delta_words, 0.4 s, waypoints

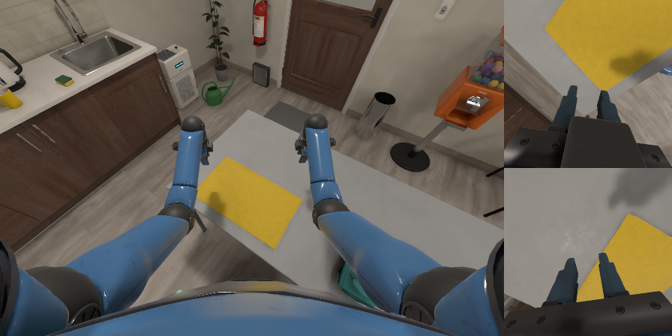R 221 722 548, 0 99 13, 5 13 -99, 33. L -204 722 537, -1 99 13, 5 13 -99, 33. Base. Head 0 56. Camera 1740, 0 83 56, 100 0 0

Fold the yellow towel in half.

R up 9 away 6 cw 3 L left 17 up 9 away 17 tipaway 1 cw 3 B500500500 E496503
